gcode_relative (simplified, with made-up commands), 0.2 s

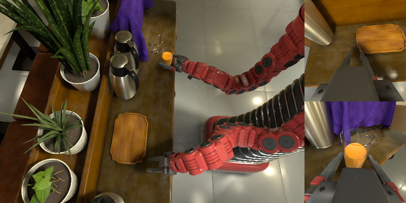R 652 -254 56, 70 -57 -43, -63 -78 0, 80. L 702 339 104, 64 0 -77, 0 -100 0, 30. Camera 698 458 1002, 2 -42 -91, -100 -7 1

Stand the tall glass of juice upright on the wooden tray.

T1 G91 G1 X1.2 Y0.0 Z-0.7
